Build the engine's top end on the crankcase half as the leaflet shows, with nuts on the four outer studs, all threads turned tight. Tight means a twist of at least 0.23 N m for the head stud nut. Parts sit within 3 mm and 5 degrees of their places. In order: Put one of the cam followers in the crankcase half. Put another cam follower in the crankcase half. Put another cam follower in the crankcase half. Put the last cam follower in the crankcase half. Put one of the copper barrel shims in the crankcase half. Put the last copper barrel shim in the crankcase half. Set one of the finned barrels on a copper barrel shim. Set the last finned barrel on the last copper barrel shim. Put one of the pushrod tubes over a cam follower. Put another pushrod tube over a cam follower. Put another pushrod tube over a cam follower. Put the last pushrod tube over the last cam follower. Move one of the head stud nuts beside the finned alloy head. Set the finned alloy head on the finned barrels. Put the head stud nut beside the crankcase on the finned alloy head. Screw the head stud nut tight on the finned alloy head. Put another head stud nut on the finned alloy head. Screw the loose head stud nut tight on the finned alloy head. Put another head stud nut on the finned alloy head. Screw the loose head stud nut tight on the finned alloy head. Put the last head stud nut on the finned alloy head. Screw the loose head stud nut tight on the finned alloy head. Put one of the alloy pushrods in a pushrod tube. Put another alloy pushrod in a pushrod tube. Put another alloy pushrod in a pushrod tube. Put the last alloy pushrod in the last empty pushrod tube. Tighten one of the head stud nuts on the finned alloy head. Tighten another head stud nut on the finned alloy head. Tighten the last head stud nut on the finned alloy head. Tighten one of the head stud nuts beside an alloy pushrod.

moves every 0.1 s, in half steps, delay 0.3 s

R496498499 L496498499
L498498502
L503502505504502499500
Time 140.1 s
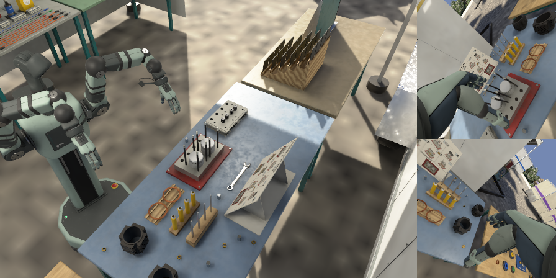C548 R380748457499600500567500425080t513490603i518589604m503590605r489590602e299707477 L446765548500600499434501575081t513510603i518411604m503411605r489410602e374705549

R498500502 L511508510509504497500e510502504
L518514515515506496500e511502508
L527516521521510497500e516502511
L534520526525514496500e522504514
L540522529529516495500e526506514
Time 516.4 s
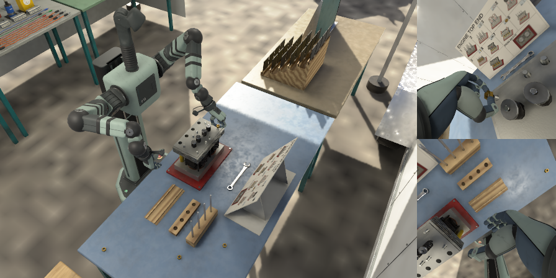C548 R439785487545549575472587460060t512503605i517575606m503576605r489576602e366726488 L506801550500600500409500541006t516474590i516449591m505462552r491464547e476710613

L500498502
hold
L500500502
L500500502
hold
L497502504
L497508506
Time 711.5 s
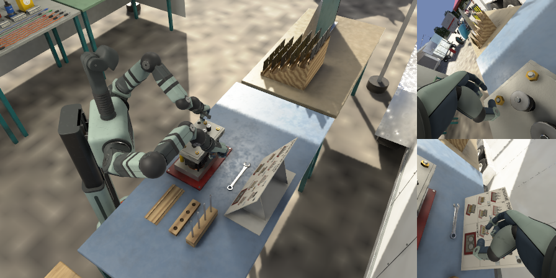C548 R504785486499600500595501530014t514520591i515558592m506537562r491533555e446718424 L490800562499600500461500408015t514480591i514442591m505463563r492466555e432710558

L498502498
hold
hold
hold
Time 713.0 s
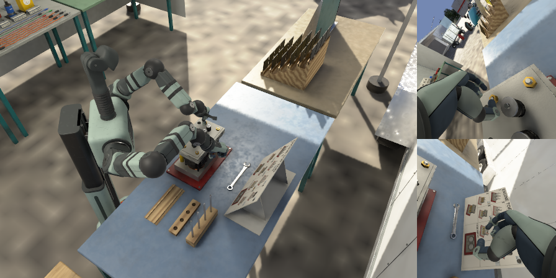C548 R504785487499600500595501530014t514520591i515558592m506537562r491533555e446718424 L490802561499600500474500403015t514480591i514442591m505463563r492466555e435714555

hold
hold
Lt500497500i500503500
Lt501493500i501505500
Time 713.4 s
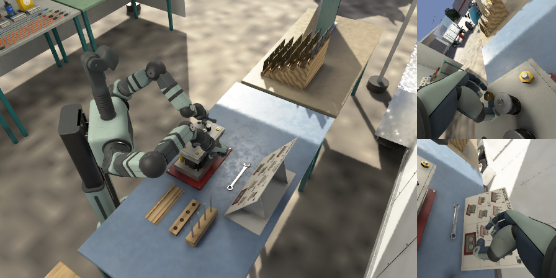C548 R504785487499600500595501530014t514520591i515558592m506537562r491533555e446718424 L490806560500600500475500403015t514480591i514442591m505463563r492466555e436716554

Lt500493500
Lt500497500i500505500
Lt499504499i500505500
L497500504t500503499i500501500
Lt500499498i500502498m500500499r500500499
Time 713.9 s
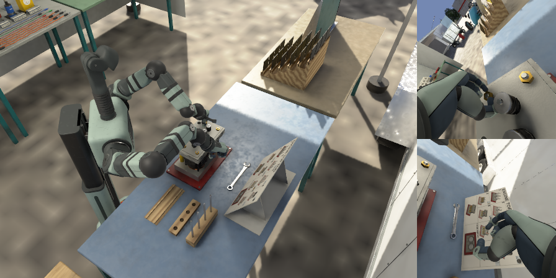C548 R504785486499600500595501530014t514520591i515558592m506537562r491533555e446718424 L490806560500600500475500403007t514475591i515447592m505463563r492466555e436716554

Lt501493497i501505496m500500497r500500497
Lt501490497i502509496
Lm500500497
Lt501491497m500500497r500500498
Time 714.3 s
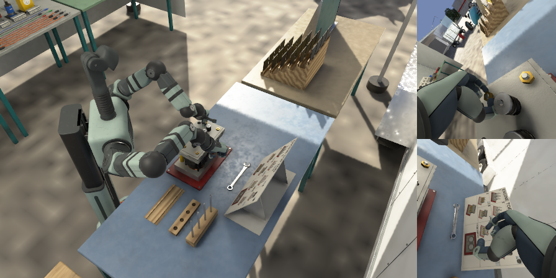C548 R504785487499600500595501530014t514520591i515558592m506537562r491533555e446718424 L490806560500600500475500403007t514476590i515449590m505463561r492466554e436716554

Li501509496r500500498
Lt501491496m500500497r500500498
Lr500500498
hold
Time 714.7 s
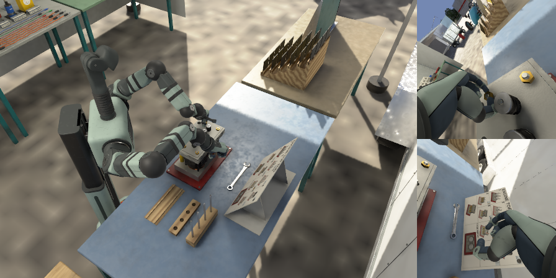C548 R504785487499600500595501530014t514520591i515558592m506537562r491533555e446718424 L490806560500600500475500403006t515475590i516449591m505463558r492466551e436716554

L498500502500524500500m500500498r500499498
L500500502500568500500e480470545
L500500502498600500500
L501500504498608500500m500499498r500499499
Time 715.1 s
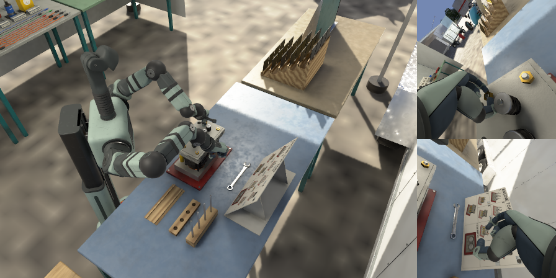C548 R504785486499600500595501530014t514520591i515558592m506537562r491533555e446718424 L490806560500600500468500405006t514475590i515449591m505463555r492466549e435714555

L502500502500608500500
L502498502500606500500
L502498502500604500500
L502500502500602500500
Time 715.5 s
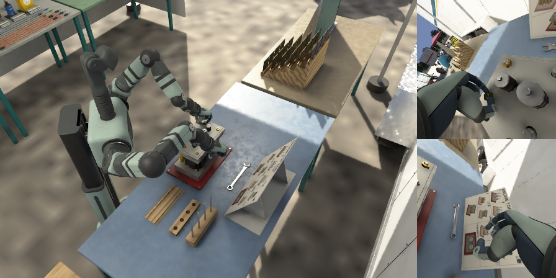C548 R504785487499600500595501530014t514520591i515558592m506537562r491533555e446718424 L490806560500600500410499457006t515475590i515450591m505463553r492464548e428707573

L502500502500604500500
L504500503500606500500
L504498503498592498500t500494498i501505498
L503498505498550498500t499499500i500501500
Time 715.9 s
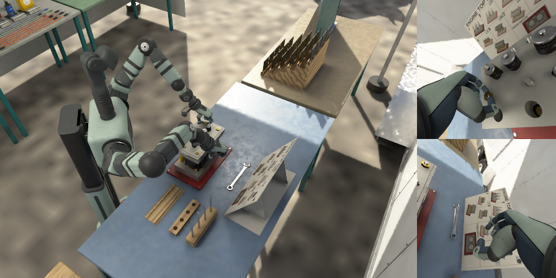C548 R504785487499600500595501530014t514520591i515558592m506537562r491533555e446718424 L490805559499600500406499534007t516475590i515450591m505462553r492464548e422710596

R498500500 L504500503500514500500t499500500i500499500
L502500502t499501500
Lt499501499i500498500
Lt499501500
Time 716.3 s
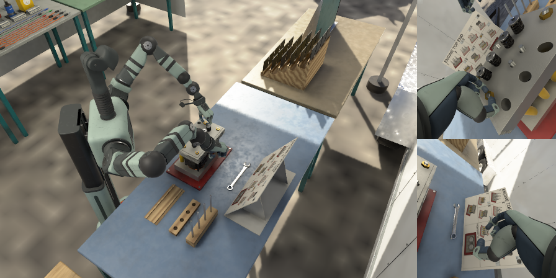C548 R504785487499600500595501530014t514520591i515558592m506537562r491533555e446718424 L490805560501600499429501570008t517476591i515450592m505462553r492464548e423714602

Lt498503499i499497500
hold
hold
Lt499500500i500498500m500501502r500501502
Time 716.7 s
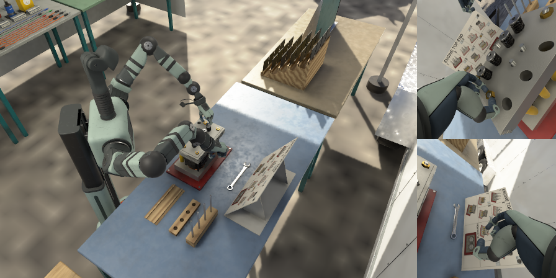C548 R504785487499600500595501530014t514520591i515558592m506537562r491533555e446718424 L491805560501600500428501570011t516478591i515447592m505462553r492464548e423714602

L496498499500482500500t500498500m500500505r500501504e500500502
L496500501500440500500m500500505r500502505
L496500501500406500500t500498500i500499500m500500505r500501505
L496498499500396500500m500500505r500501504
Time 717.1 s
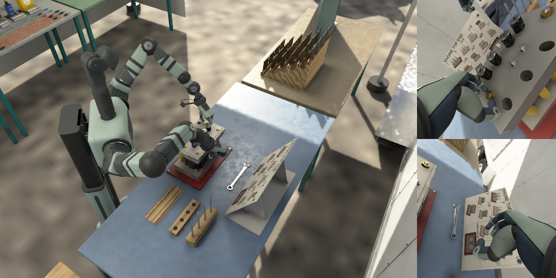C548 R504785487499600500595501530014t514520591i515558592m506537562r491533555e446718424 L491805560500600500425501566013t514479590i515445592m505463555r492465549e422714602

L496496497500396500500m500501504
L498498498500396500500r500500501
L498498500502396500500
L498500502502394500500
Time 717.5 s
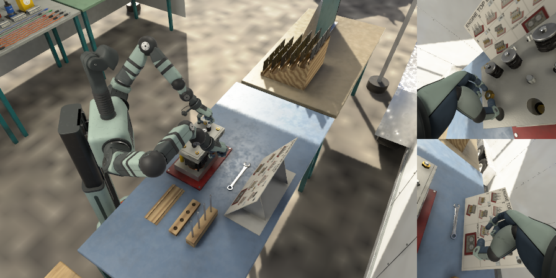C548 R504785487499600500595501530014t514520591i515558592m506537562r491533555e446718424 L490806560500600499400499497012t514478591i515444592m505463561r492467555e424707587

L496500501500390500500
L496500499500388500500t501499500
L496500499502400500500t501500500i500502500r500500501
L496502499502440500500i500505500
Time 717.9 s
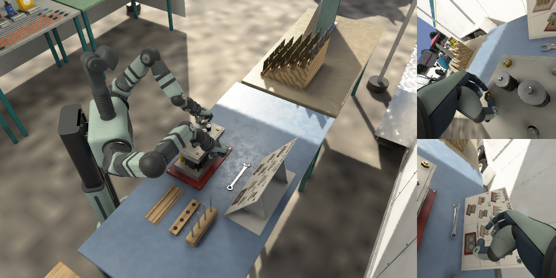C548 R504785487499600500595501530014t514520591i515558592m506537562r491533555e446718424 L490806560500600499434499425011t514478591i515444592m505464562r492466555e431709564

hold
Li501505500
Lt500498499i500501499
Lt500495498i501503498m500500499r500500498
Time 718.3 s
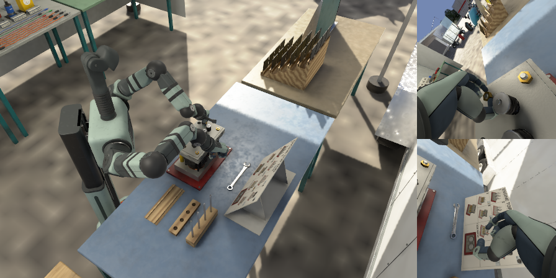C548 R504785487499600500595501530014t514520591i515558592m506537562r491533555e446718424 L490806560500600500475500403010t515478591i515447592m505464562r492466556e436716555

Lt500491497i501506496m500500497
Lt501491497i502508496r500500497
L498498502498510500500t501491497i502509496m500500497
L499498504498550500500t501494498i501507497m500500497r500500498
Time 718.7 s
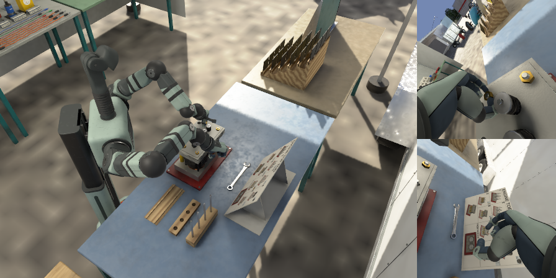C548 R504785487499600500595501530014t514520591i515558592m506537562r491533555e446718424 L490806560500600500475500403007t514475590i515448591m505464561r492466554e436716554

L501498504500590500500t501497499i500504499r500500498
L500498502500606500500t501496498m500500497r500500498e469462578
L500498502500608500500t501494498i501505498r500500498
L502498502500608500500t500493497i501506497m500500498r500500498
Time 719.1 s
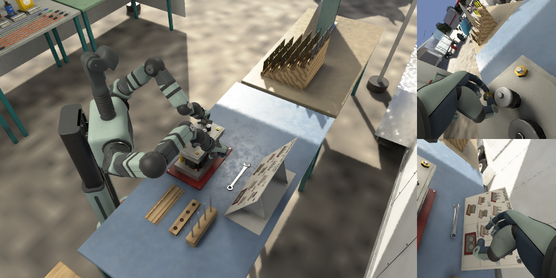C548 R504785486499600500595501530014t514520591i515558592m506537562r491533555e446718424 L490806560500600500442499419006t515475590i515449591m505464557r492466552e432710561

L501498504500604500500t500492497i501507496m500499498r500500498
L501500504498604498500t500491496i501508496r500499498e471508599
L501500504498604498500t499490495i501508495
L501498504500606500500m500499499r500499499
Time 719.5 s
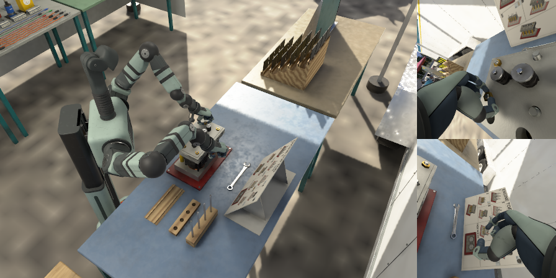C548 R504785487499600500595501530014t514520591i515558592m506537562r491533555e446718424 L490806560499600500401499486007t516475591i515449592m505463554r492466549e426706583

L503498505500604500500t499492496i501507496
L503498507500568498500t500497499i501503499
L505498507500524498500t499500500i500499500m500501501
L503498505500504500500t499501500
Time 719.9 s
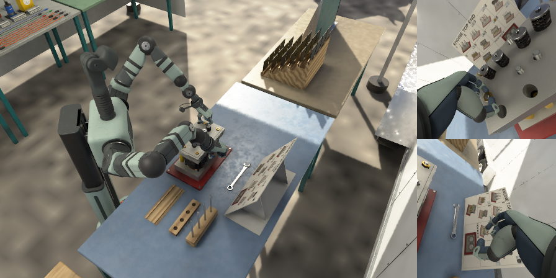C548 R504785487499600500595501530014t514520591i515558592m506537562r491533555e446718424 L490806559500600500421500562007t517476591i515449591m505462553r492465548e423712599

Lt498501500
Lt498501500i500499500
Lt498503500i500497500
hold
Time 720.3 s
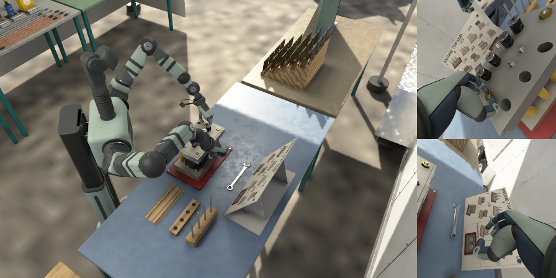C548 R504785487499600500595501530014t514520591i515558592m506537562r491533555e446718424 L490805560501600500428501570009t518477591i515448592m505463554r492465548e423713600

Lt498502499
Lt499500499
L498500500500496500500t499498500i499499500m500500503r500501503
L496500501500458500500m500500505r500501505
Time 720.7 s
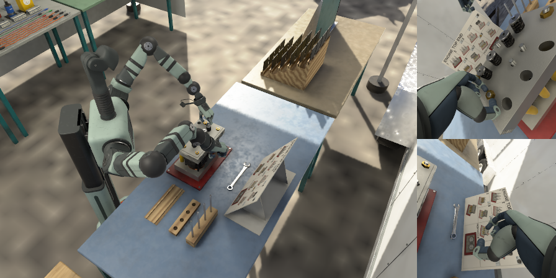C548 R504785487499600500595501530014t514520591i515558592m506537562r491533555e446718424 L491805560500600500428500570013t516480591i515445592m505463554r492465548e423713600

L496498501500414500500t499498500m500500505
L496498499500398500500m500500504r500500504
L496498497500396500500r500500502
L498498500500396500500
